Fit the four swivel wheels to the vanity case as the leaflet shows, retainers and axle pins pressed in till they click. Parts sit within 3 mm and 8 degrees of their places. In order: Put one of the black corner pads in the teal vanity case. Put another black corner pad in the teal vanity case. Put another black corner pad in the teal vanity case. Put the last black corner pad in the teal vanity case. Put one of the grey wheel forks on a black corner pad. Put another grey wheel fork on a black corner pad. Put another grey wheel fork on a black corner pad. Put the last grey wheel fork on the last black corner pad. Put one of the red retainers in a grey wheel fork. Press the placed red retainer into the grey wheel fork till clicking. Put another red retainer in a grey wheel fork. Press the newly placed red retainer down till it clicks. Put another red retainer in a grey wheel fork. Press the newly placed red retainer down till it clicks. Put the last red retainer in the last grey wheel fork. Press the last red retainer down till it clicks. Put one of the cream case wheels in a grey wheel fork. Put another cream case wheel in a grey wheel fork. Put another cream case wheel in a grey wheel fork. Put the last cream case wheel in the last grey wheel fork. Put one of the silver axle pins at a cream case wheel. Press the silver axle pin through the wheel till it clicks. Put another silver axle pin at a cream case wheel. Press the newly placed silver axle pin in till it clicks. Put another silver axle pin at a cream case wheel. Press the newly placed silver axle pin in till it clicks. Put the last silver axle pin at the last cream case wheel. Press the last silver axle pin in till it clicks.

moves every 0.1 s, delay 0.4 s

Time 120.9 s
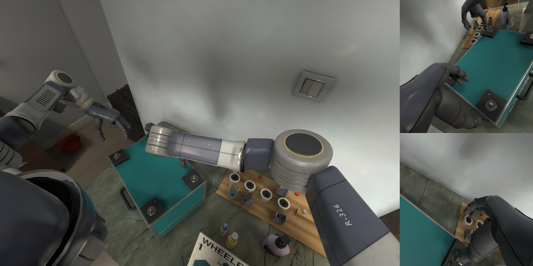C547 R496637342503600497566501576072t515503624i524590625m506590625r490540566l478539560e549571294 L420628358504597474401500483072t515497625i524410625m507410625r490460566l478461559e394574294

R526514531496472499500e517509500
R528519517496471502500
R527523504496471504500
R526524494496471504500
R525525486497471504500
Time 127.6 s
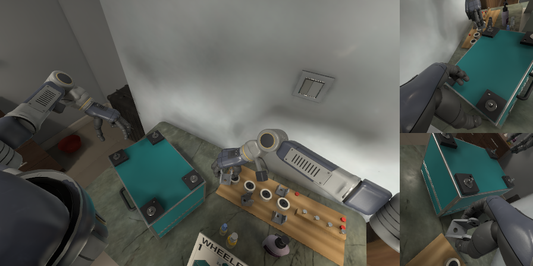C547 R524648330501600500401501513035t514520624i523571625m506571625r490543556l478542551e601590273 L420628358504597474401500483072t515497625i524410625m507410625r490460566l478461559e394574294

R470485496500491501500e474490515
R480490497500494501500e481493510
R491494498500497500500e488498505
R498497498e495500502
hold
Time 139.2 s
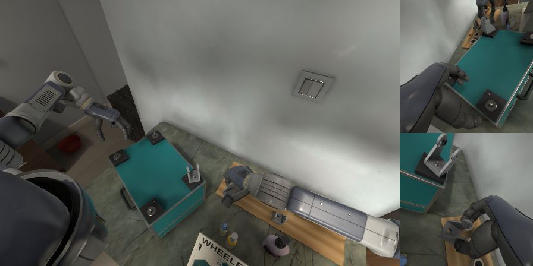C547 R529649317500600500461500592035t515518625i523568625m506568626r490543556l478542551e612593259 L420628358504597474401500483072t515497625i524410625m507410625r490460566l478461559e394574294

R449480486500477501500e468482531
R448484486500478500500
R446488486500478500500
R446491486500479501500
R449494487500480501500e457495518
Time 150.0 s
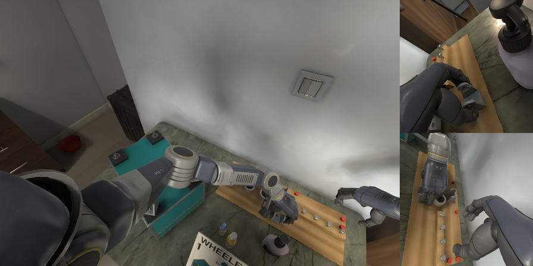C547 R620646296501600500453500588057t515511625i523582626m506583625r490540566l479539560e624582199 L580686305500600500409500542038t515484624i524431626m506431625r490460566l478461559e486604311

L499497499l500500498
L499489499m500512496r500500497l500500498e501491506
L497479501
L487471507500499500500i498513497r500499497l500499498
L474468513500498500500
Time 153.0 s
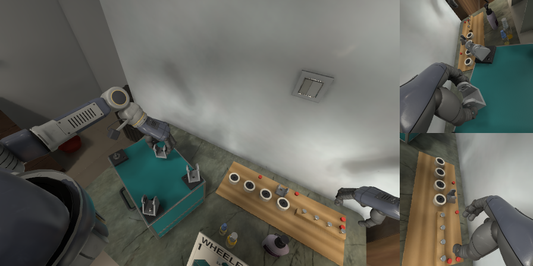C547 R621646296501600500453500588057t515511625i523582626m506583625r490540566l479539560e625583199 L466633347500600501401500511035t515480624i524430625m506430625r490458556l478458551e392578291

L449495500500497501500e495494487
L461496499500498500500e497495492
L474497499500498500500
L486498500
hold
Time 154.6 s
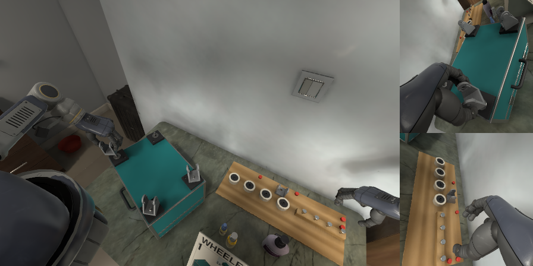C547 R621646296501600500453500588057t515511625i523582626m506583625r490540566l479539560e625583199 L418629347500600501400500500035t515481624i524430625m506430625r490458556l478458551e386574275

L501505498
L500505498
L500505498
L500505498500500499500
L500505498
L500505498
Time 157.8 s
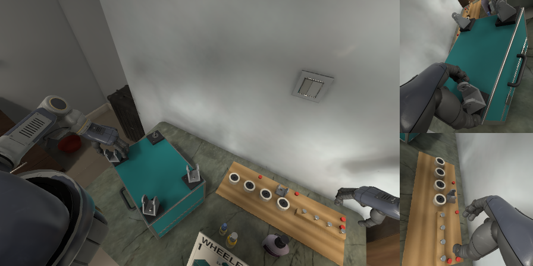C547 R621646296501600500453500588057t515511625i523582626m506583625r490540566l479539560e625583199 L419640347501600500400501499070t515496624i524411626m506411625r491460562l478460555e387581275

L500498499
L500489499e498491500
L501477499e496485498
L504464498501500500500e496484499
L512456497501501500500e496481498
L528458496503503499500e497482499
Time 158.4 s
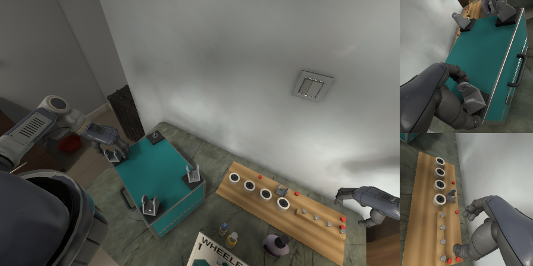C547 R621646296501600500453500588057t515511625i523582626m506583625r490540566l479539560e625583199 L419639347501600500400501499071t515497624i524411626m506410625r491460566l479461560e387581275

L544466495504505498500e499489502
L553478495505506498500e501496506
L557491495506506498500e503502510
L558502495506506498500e505507514
L558510494505505498500e507509518
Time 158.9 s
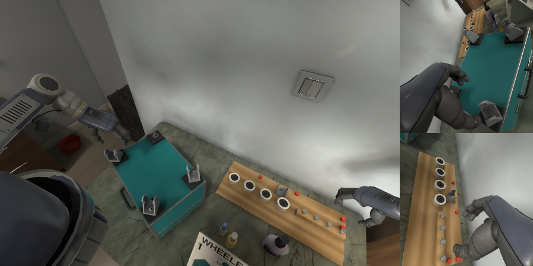C547 R621646296501600500453500588057t515511625i523582626m506583625r490540566l479539560e625583199 L427619346502600503400502503071t515497624i524411626m506410625r491460566l479461560e385571274

L557516494504504498500e510512522
L556519494504504499500e512512525
L555521495505505499500e515514527
L555521495505505498500e517513528
L555521494505505498500e520512530
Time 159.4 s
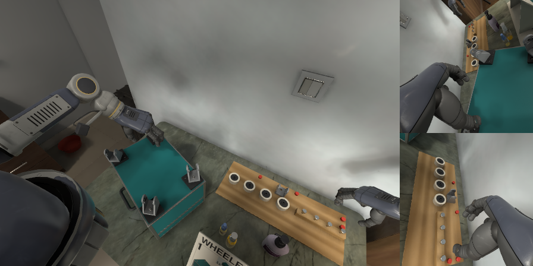C547 R621646296501600500453500588057t515511625i523582626m506583625r490540566l479539560e625583199 L455617345505599512401503513071t515497624i524411626m506410625r491460566l479461560e387572281

L554522494505505498500e524511532
L554522495505505498500e528512532
L554521495505505498500e532512532
L554521495505505498500e537512532
L555522495505505499500e540511531
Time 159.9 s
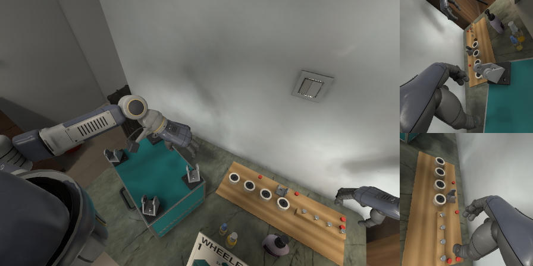C547 R621646296501600500453500588057t515511625i523582626m506583625r490540566l479539560e625583199 L489630342508598520403504523071t515497624i524411626m506410625r491460566l479461560e395578296

L554522496505504499500e543513527
L554522496505504498500e545514523
L554522496506505498500e548513520
L554522496506505498500e551513516
L554522496505505498500e552512512
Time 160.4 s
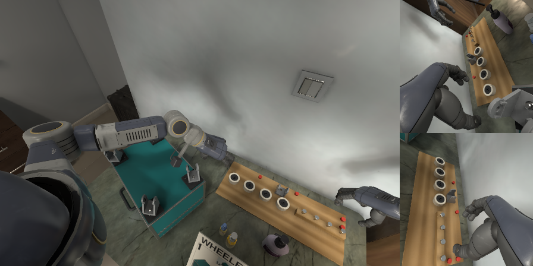C547 R621646296501600500453500588057t515511625i523582626m506583625r490540566l479539560e624583199 L516641340513596526405504531071t515497624i524411626m506410625r491460566l479461560e413584314

L554521496505505499500
L554521496505505499500
L554522497505505498500
L553522497506504498500e556509494
L552521497506504498500e557507489
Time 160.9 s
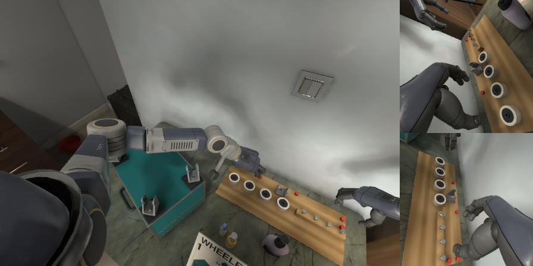C547 R621646296501600500453500588057t515511625i523582626m506583625r490540566l479539560e624582199 L550654338518592534409503541071t515497624i524411626m506410625r491460566l479461560e439591324

L550519497505505498500e556509483
L545518498504504498500
L534514499504503499500
L522509499
L509503500
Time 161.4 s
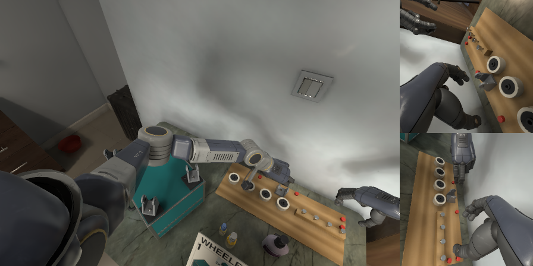C547 R620646296501600500453500588057t515511625i523582626m506583625r490540566l479539560e624583199 L580666336523589540413501550071t515497624i524411626m506410625r491460566l479461560e470596322

L500501500501500499500
L498499501
hold
L498501499t500494500i500504500m500505500
L496509497
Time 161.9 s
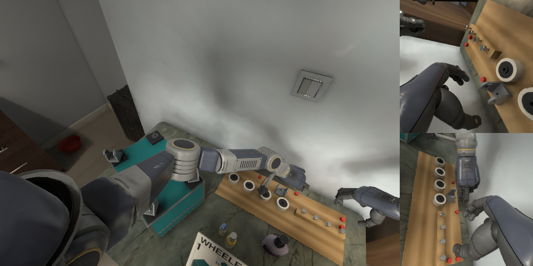C547 R620646296501600500453500588057t515511625i523582626m506583625r490540566l479539560e624583199 L593671335526587542415499553071t515497624i524411626m506410625r491460566l479461560e488599314

L494517494t500494500i500504500m500505500
L493523493499499500500t500495500i500505500m500505500
L493525493t500495500i500505500m500505500
L495523495t500496500i500505500m500505500
L497518498t500496500i500505500m500505500
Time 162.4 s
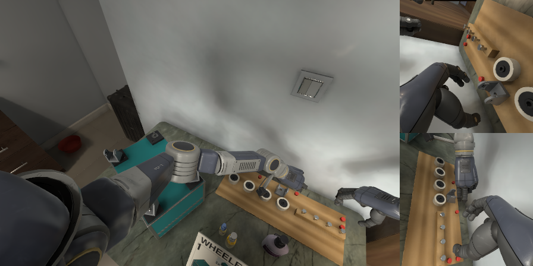C547 R620646296501600500453500588057t515511625i523582626m506583625r490540566l479539560e624583199 L593674335526587543415500553063t515492624i524414626m506414625r491460566l479461560e488601313

L498510499t500496500i500505500m500505500
Lt500496500i500505500m500505500
Lt500496500i500505500m500505500
L499498499t500496500i500506500m500505500
Lt500496500i500506500m500505500
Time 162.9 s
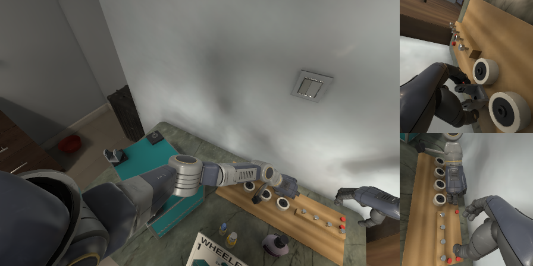C547 R620646296501600500453500588057t515511625i523582626m506583625r490540566l479539560e624583199 L591686333526587542415500552049t515486624i524421626m506422625r491460566l479461560e490607306

Lt500501500i500506500m500505500
Lt501494499i500503499m500503499
Lt501483497i499506498m500506497r499500498l500500498
Lt502472493i499509497m500509496r500500497l501500497
Lt502473493i498511497m500510496r500500497
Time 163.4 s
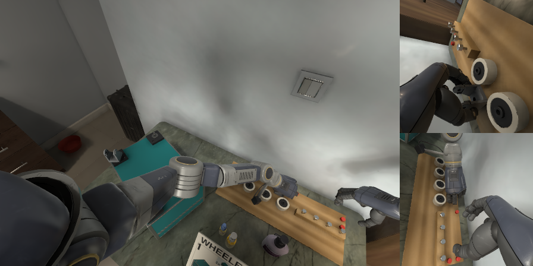C547 R620646296501600500453500588057t515511625i523582626m506583625r490540566l479539560e624583199 L591687333526587542415500552038t515482624i524429626m506429626r491460566l479461560e490608306

Lt502474493i498513497m499513496r500500497l501499497
Lr500500497
Li499514497r500500497l500500498
Lr500500497l500500498
hold
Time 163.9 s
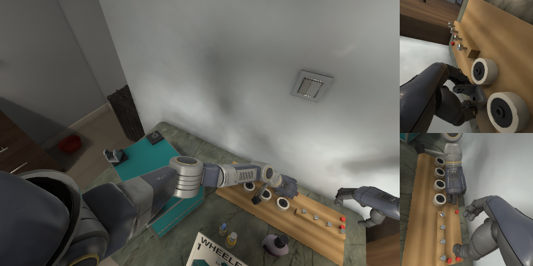C547 R620646296501600500453500588057t515511625i523582626m506583625r490540566l479539560e624583199 L591687333526587542415500552035t515479624i524429625m507429625r490460563l479461557e490608306

Lr500499497l500499498
L497498499
hold
L497498499r499499499l500499498
hold
hold
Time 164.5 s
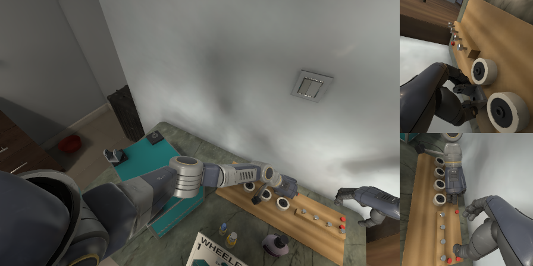C547 R620646296501600500453500588057t515511625i523582626m506583625r490540566l479539560e624583199 L591687333526587542415500552035t515480624i524429625m506430625r490459558l479459553e490608306

L499497499m500512496r500498499
L499489499e498493508
L497478500e490487517
L486470504500498499500
L472467508500496500500
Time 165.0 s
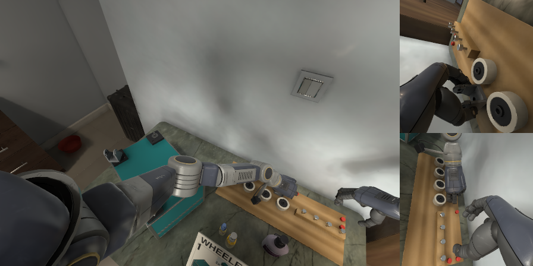C547 R620646296501600500453500588057t515511625i523582626m506583625r490540566l479539560e624583199 L591686333526587542415500552035t515480624i524430625m506430625r490458556l478458551e489608306

L458468511500495500500
L450471512500494500500e448484523
L447473513499494500500e446487516
L448473514499494500500e447489509
L448473515500494500500e448490504
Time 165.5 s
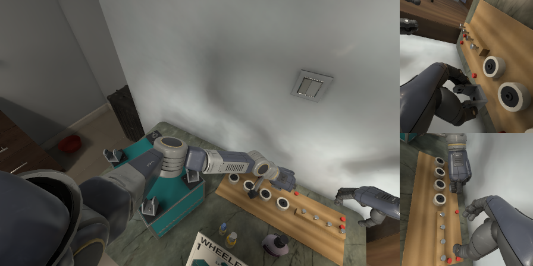C547 R620646296501600500453500588057t515511625i523582626m506583625r490540566l479539560e624582199 L585675335525587543413500550035t515480624i524430625m506430625r490457556l478458551e479601317

L448472515500493500500e449489500
L447473515500493501500e451488497
L448473516500494501500e453485494
L447475516499494500500e454484490
L446476516499493500500e455484486
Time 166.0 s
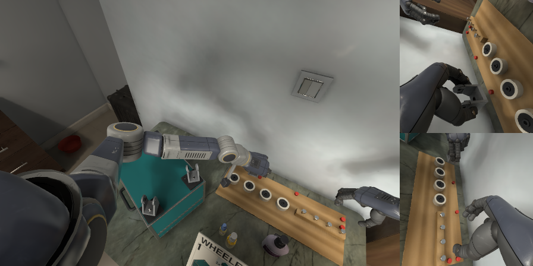C547 R620646296501600500453500588057t515511625i523582626m506583625r490540566l479539560e624583199 L555659343520586546408501539035t515480624i524430625m506430625r490457556l478458551e450594324

L446478516500493500500e457483483
L446480516500494500500
L445483516500494500500
L444485517500494500500
L444487517500494501500e468491472
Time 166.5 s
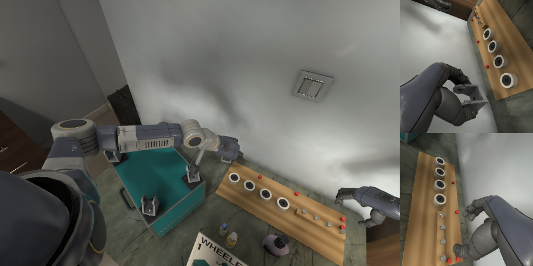C547 R621646296501600500453500588057t515511625i523582626m506583625r490540566l479539560e624583199 L526645351514587548404501527035t515480624i524430625m506430625r490457556l478458551e423587319

L444489517500494501500e472492472
L443490517500493500500e476497470
L443490517500493500500e480501470
L443491516500494500500e484501473
L444491516500494500500e487501476
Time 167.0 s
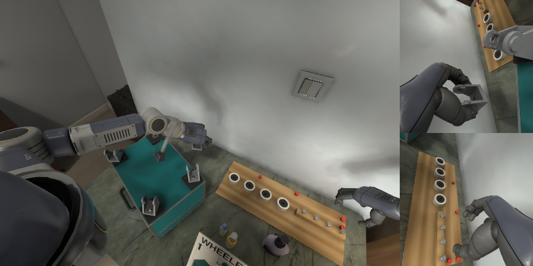C547 R621646296501600500453500588057t515511625i523582626m506583625r490540566l479539560e624583199 L499638360509586549402501517035t515480624i524430625m506430625r490457556l478458551e402580305

L447491515500494500500e490500480
L452492514500495500500e494500486
L462493511500496501500
L474495507500497501500
L487498503500498500500
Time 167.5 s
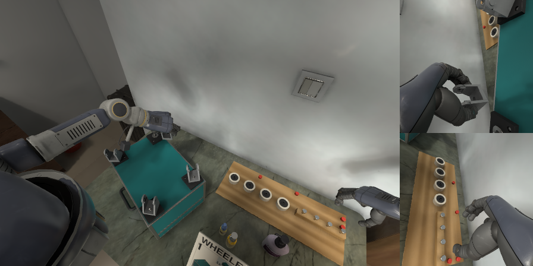C547 R621646296501600500453500588057t515511625i523582626m506583625r490540566l479539560e625583199 L465632370503586550400501504035t515480624i524430625m506430625r490457556l478458551e392580289

L496499500500499500500
hold
hold
hold
hold
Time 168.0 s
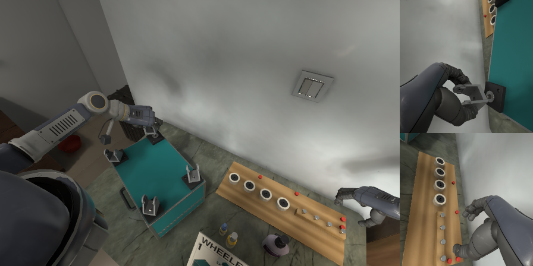C547 R621646296501600500453500588057t515511625i523582626m506583625r490540566l479539560e625583199 L451630374501586550400501499035t515480624i524430625m506430625r490457556l478458551e389581283

L501500499
hold
L501500499
hold
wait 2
L500501499
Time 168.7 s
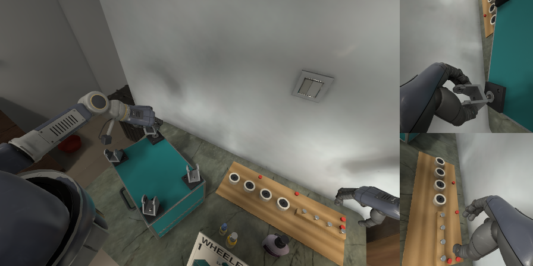C547 R621646296501600500453500588057t515511625i523582626m506583625r490540566l479539560e625583199 L451630374500586550400501499035t515480624i524430625m506430625r490457556l478458551e389580283

L500503499
L501504499
L501505499499501501500
L501505499
L501505499
L501505499
L501505499500501500500
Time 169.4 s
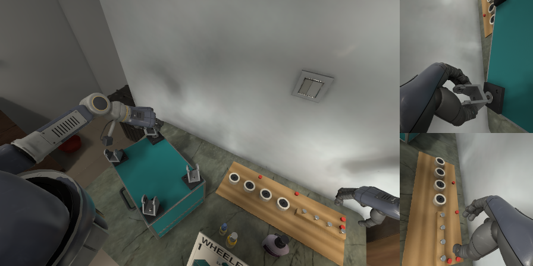C547 R621646296501600500453500588057t515511625i523582626m506583625r490540566l479539560e625583199 L451632374500587550400501499035t515480624i524430625m506430625r490457556l478458551e390581283

L500505499
L500504499
L499505499
L499505499e500500500
L499505499
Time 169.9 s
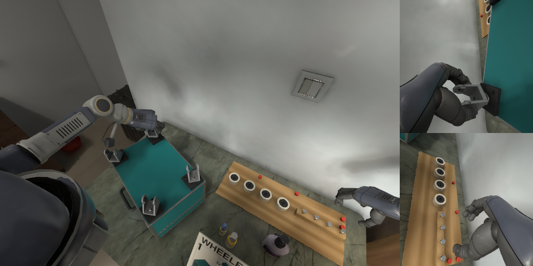C547 R621646296501600500453500588057t515511625i523582626m506583625r490540566l479539560e625583199 L452634374500587549400500500035t515480624i524430625m506430625r490457556l478458551e390583284

L500505499
L500505499
L500505499
L500503498
hold
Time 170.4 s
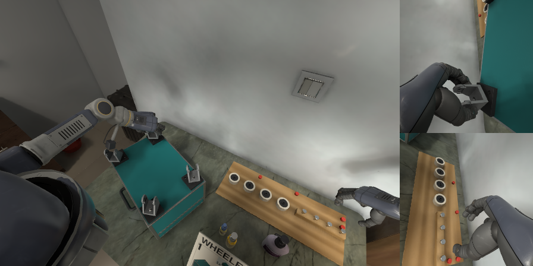C547 R621646296501600500453500588057t515511625i523582626m506583625r490540566l479539560e625583199 L452638374500587549400500500035t515480624i524430625m506430625r490457556l478458551e391584284

hold
Lt503479495i499511497m500510497
Lt501492499i499504499m500504499
Lt500501500i500499500m500499500
Lt500502500i500498500m500498500
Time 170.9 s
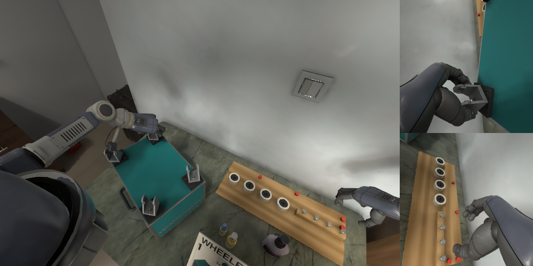C547 R621646296501600500453500588057t515511625i523582626m506583625r490540566l479539560e625583199 L452640374500587549400500500035t514480624i524430625m506429625r490457556l478458551e391585284

Lt500503500i500497500m500497500
Lt500503500i500496500m500496500
Lt501508500i500490500m500491500r500501502l500501501
Lt501505500m500492500r500502506l500502505
Lr500502504l500502504
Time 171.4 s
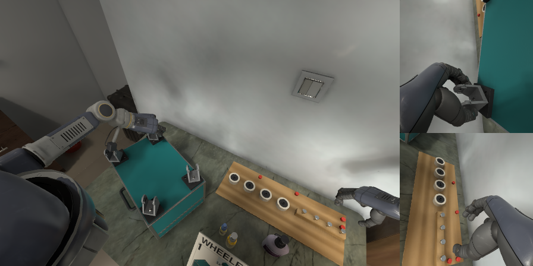C547 R621646296501600500453500588057t515511625i523582626m506583625r490540566l479539560e625583199 L452640374500587549400500500040t514483624i524428626m506427625r490457556l478458551e391585284

Lr500503504l501501506
Lr500501505
Ll501500504
L500498499r500499503
L500490499r500500502
